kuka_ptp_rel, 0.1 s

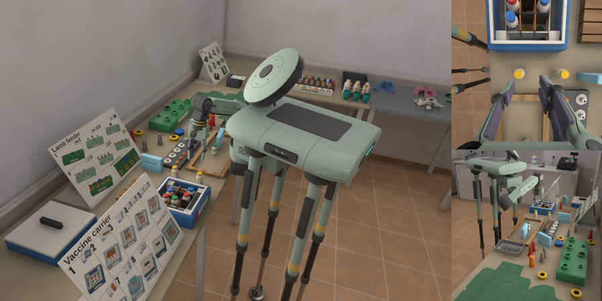R joints 64 97 -46 139 -46 101 -22, 442 63 145, -7 19 -98, 95 32 0, 46. Torso joints 600. Base. Camera -356 994 949, 48 -70 -53, -80 -60 7

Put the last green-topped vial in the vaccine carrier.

PTP_REL {A1 5.62, A2 2.03, A3 -1.62, A4 -1.22, A5 -0.45, A6 -0.20, A7 -7.01}
